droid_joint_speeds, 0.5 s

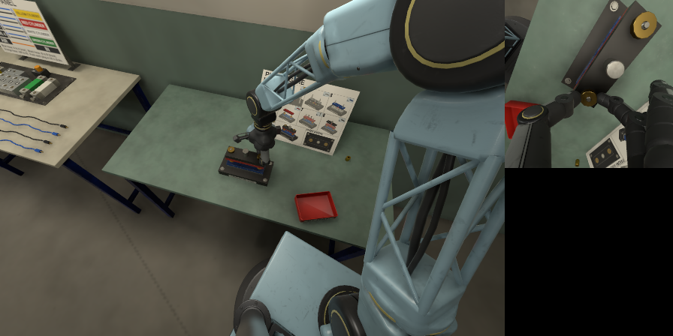R joints -39 26 16 117 -12 38 17, 407 456 143, 0 0 -100, 70 72 0, 23, tips 0 -25 175, 30 106 172, 0 22 178, -30 106 170. Torso joints 486. Camera -3 240 821, 43 27 -86, 53 -85 0

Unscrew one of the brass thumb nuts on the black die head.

[0.00, 0.00, -0.01, 0.00, 0.02, 0.00, -0.01, 0.82, 0.000, -0.021, 0.006, 0.000, 0.007, -0.004, 0.000, 0.031, 0.009, 0.000, 0.014, -0.008, 0.000]
